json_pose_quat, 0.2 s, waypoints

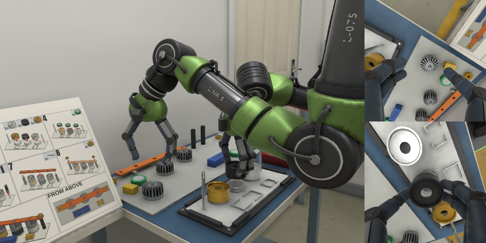R 390 62 68, 0 -1 -100, -91 41 0, 46, tips 0 -31 145, 12 32 147, -12 32 146. L 508 249 128, 0 0 -100, 91 41 0, 62, tips 0 40 145, 12 -39 146, -12 -39 146. Base. Camera 2 701 375, 64 -73 -24, -75 -66 -4
{"right": {"position": [0.390, 0.062, 0.068], "rotation": [0.003, 0.542, -0.840, 0.005], "gripper": 0.046, "thumb": [0.000, -0.031, 0.145], "index": [0.012, 0.032, 0.147], "middle": [-0.012, 0.032, 0.146]}, "left": {"position": [0.508, 0.249, 0.128], "rotation": [0.000, 0.542, 0.840, 0.001], "gripper": 0.062, "thumb": [0.000, 0.040, 0.145], "index": [0.012, -0.039, 0.146], "middle": [-0.012, -0.039, 0.146]}, "base": [0.000, 0.000, 0.000]}

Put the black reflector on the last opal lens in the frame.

{"right": {"position": [0.387, 0.066, 0.055], "rotation": [0.001, 0.542, -0.840, 0.001], "gripper": 0.032, "thumb": [0.000, -0.017, 0.141], "index": [0.012, 0.019, 0.144], "middle": [-0.012, 0.020, 0.143]}, "left": {"gripper": 0.063, "index": [0.012, -0.040, 0.146], "middle": [-0.012, -0.039, 0.147]}}
